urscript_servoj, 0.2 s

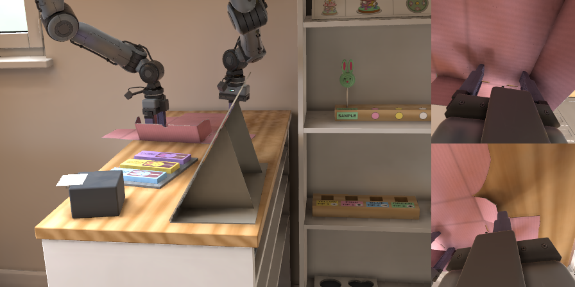R joints 25 12 -27 49 -49 -55 69, 488 -187 43, 0 8 -100, -8 -99 -8, 0. L joints 25 8 -53 53 -45 -54 -5, 410 64 14, 0 0 -100, -100 7 0, 80. Torso joints 726. Base. Camera -1436 -648 534, 93 25 -28, 25 -97 -5
servoj([0.4372, 0.2147, -0.4682, 0.8590, -0.8525, -0.9637, 1.2082]) # right
rq_move(255) # right
servoj([0.4441, 0.1366, -0.9328, 0.9227, -0.7908, -0.9373, -0.0912]) # left
rq_move(38) # left
set_torso([0.726])
set_base([0.000, 0.000, 0.0000])

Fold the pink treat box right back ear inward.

servoj([0.4169, 0.2155, -0.3931, 0.8800, -0.9327, -0.8997, 1.2100]) # right
servoj([0.4367, 0.1397, -0.9489, 0.9088, -0.7663, -0.9187, -0.1032]) # left
rq_move(37) # left
set_torso([0.725])
set_base([0.000, 0.000, 0.0001])
